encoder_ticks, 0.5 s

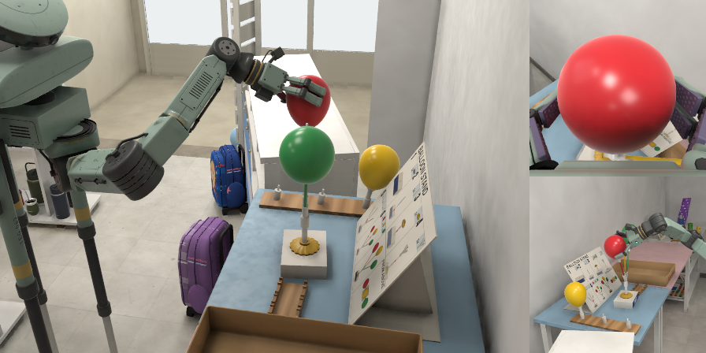R joints 39 108 -59 110 -113 79 23, 787 203 367, 82 28 -50, 54 -68 50, 114. Torso joints 618. Base. Camera 1059 -1065 877, -26 83 -48, 96 29 -2
2490,3273,1380,3301,767,2946,2304,114,618,0,0,2048

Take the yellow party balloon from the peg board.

2495,3277,1390,3308,775,2955,2309,120,618,0,0,2048
